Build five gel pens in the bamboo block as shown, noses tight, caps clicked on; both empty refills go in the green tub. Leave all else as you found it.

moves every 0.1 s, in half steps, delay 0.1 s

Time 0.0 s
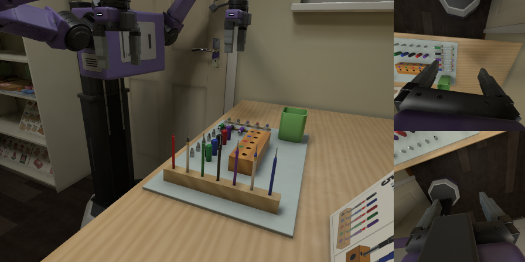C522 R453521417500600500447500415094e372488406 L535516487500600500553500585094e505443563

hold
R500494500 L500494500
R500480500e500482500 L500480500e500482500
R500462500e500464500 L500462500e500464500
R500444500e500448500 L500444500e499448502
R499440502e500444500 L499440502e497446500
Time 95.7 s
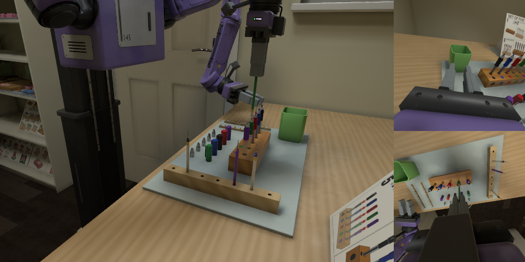C522 R536522400500600500456500410005e461448368 L557555463574521436435500424023e533462506

hold
R499504502
R499506502
R499510502
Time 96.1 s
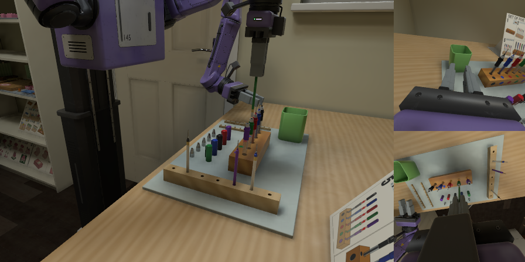C522 R536522400500600500456500410005e461448368 L558555463574521436435500424023e533462506

R500512500
R500514500e500512493
R500510500e500510493
R500506500501500498500
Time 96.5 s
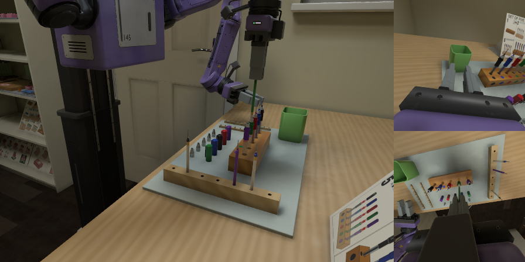C522 R536524400500600500456500410005e462448368 L558555463574521436435500424023e533462506

hold
hold
hold
R500518500
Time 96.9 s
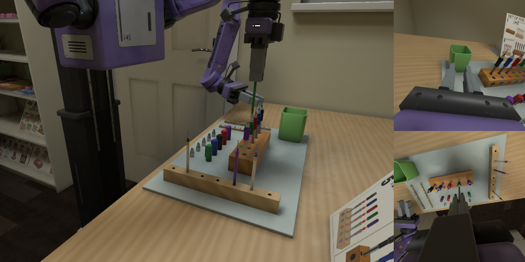C522 R536525400501600500456501410005e462449367 L558555463574521436435500424023e533462506

R500540500
R498564499
R500572500
R500578500e518534496
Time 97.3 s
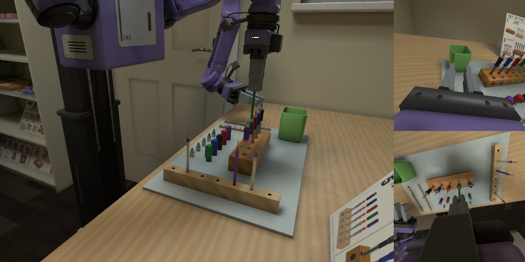C522 R536533400500600500456500410005e463451367 L558555463574521436435500424023e533462506

R500576500e518536496
R500568500e517534497
R500554500500500500511e513526499
R500534500
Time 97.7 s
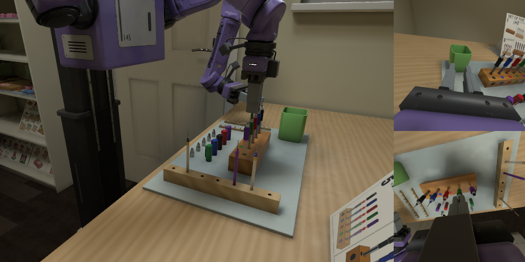C522 R536546400500600500456501410005e466457366 L558555463574521436435500424023e533462506

hold
hold
hold
hold
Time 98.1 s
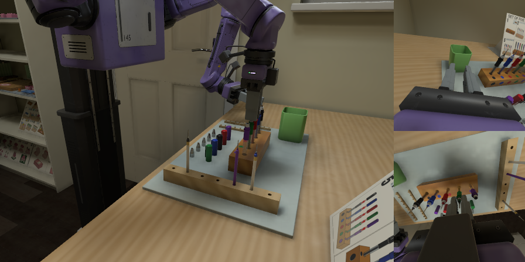C522 R536549400500600500456500410016e467459366 L558555463574521436435500424023e533462506

hold
hold
hold
R500478500
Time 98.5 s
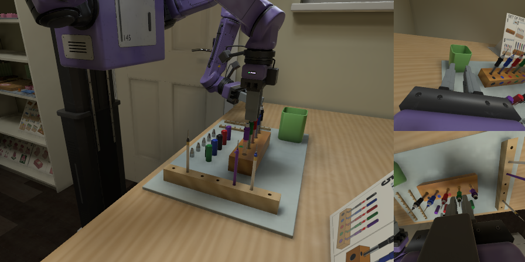C522 R536549400500600500456500410016e467459366 L558555463574521436435500424023e533462506

R498456496
R490436476
R479436451500500500503e455476470
R466458417e440490453
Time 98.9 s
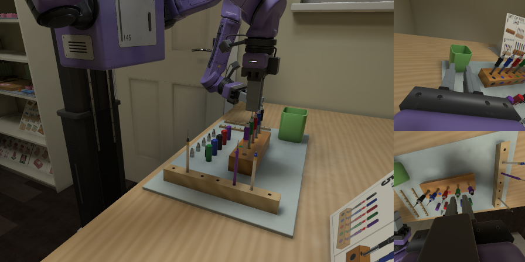C522 R536541398501600500456500410017e465456366 L558555463574521436435500424023e533462506

R458484394e435506444
R452506378499500502500e430514443
R452512375e429520447
R453514380e432522454
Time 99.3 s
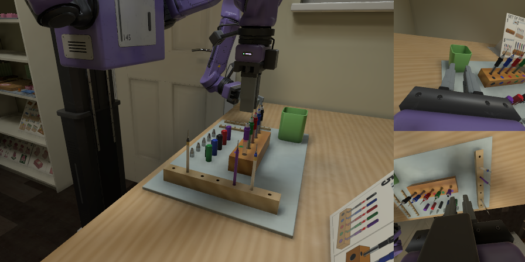C522 R528538379501600500456501410019e454456357 L558555463574521436435500424023e533462506

R457516391e442524461
R470526425
R485536460
R495530489
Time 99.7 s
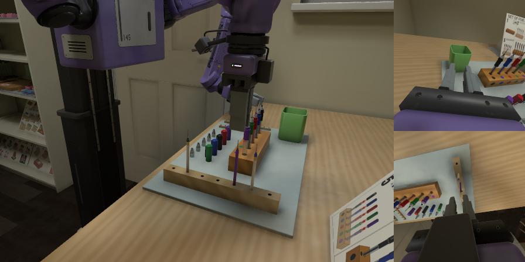C522 R521541362500600500456500410019e443460349 L557555463574521436435500424023e533461506

R501516498
hold
R500500500
hold
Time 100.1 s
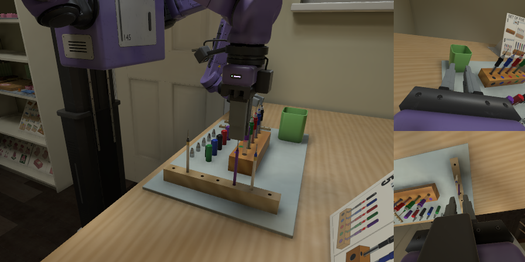C522 R522544361500600500456500410019e443461349 L558555463574521436435500424023e533462506

R500502500
R502512501
R502524501
R502538501
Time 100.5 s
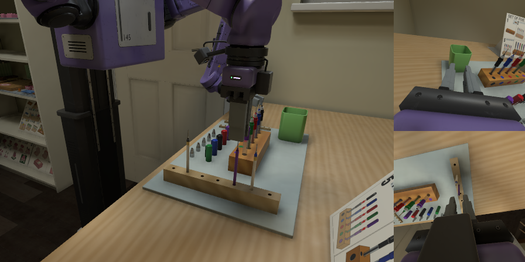C522 R522546361500600500456500410019e443461349 L558555463574521436435500424023e533462506

R500544500
R500542500
R500532500
R500518500
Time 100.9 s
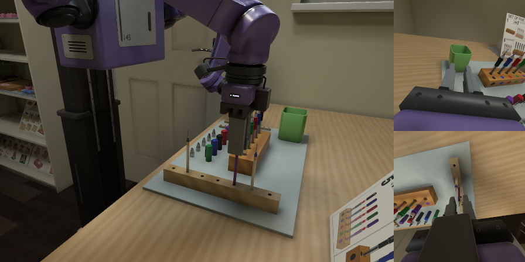C522 R522553361500600500456500410019e446464349 L558555463574521436435500424023e533462506

hold
hold
R499500502500500500481
hold
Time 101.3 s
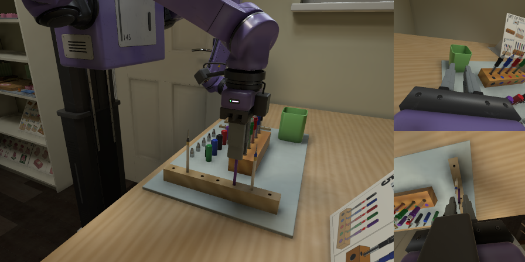C522 R522554361500600500456500410019e446465349 L558555463574521436435500424023e533462506

hold
R500500500
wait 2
R500480500e492500497
R502456501
R503420507
